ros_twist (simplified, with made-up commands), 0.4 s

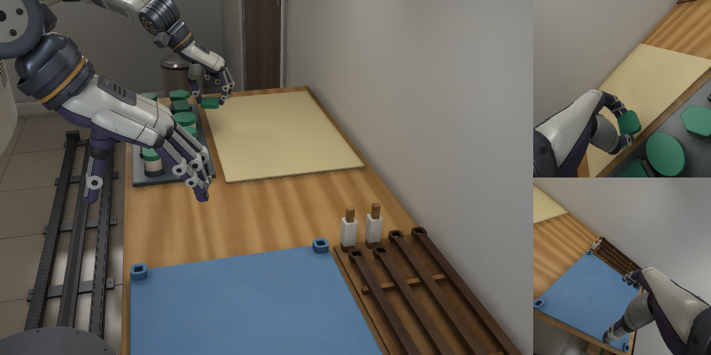R 371 -414 273, 0 0 -100, 100 0 0, 96, tips 15 -12 123, 21 106 124, 4 106 125, -13 107 122, -28 104 102. L 519 270 94, 1 1 -100, -98 21 0, 37, tips 15 -21 124, 24 -73 125, 7 -73 125, -10 -43 56, -22 -42 51. Base. Camera 397 -931 582, 18 84 -51, 98 -21 -1

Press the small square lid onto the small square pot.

right_twist: {linear: {x: 0.000, y: 0.000, z: 0.000}, angular: {x: 0.00, y: 0.00, z: 0.00}}
right_gripper: {position: 0.096}
right_thumb: {thumb_x: 0.000, thumb_y: 0.000, thumb_z: 0.000}
right_index: {index_x: 0.000, index_y: 0.000, index_z: 0.000}
right_middle: {middle_x: 0.000, middle_y: 0.000, middle_z: 0.000}
right_ring: {ring_x: 0.000, ring_y: 0.000, ring_z: 0.000}
right_little: {little_x: 0.000, little_y: 0.000, little_z: 0.000}
left_twist: {linear: {x: -0.087, y: -0.217, z: -0.002}, angular: {x: 0.00, y: 0.01, z: 0.27}}
left_gripper: {position: 0.022}
left_thumb: {thumb_x: 0.000, thumb_y: 0.000, thumb_z: 0.000}
left_index: {index_x: 0.000, index_y: 0.000, index_z: 0.000}
left_middle: {middle_x: 0.000, middle_y: 0.000, middle_z: 0.000}
left_ring: {ring_x: 0.000, ring_y: 0.000, ring_z: 0.000}
left_little: {little_x: 0.000, little_y: 0.000, little_z: 0.000}
cmd_vel: {linear: {x: 0.000, y: 0.000}, angular: {z: 0.000}}
